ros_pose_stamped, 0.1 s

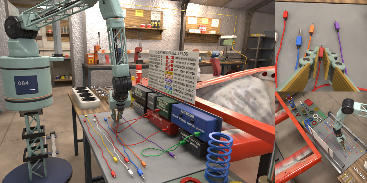R 387 507 29, -60 11 -79, 18 98 0, 11. Camera 1513 123 483, -88 42 -23, 42 91 1
pose: {position: {x: 0.3874, y: 0.5069, z: 0.0286}, orientation: {x: -0.086, y: -0.942, z: -0.030, w: 0.323}}
gripper: {position: 0.0107}

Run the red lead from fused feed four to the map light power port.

pose: {position: {x: 0.3874, y: 0.5069, z: 0.0316}, orientation: {x: -0.086, y: -0.942, z: -0.030, w: 0.324}}
gripper: {position: 0.0000}
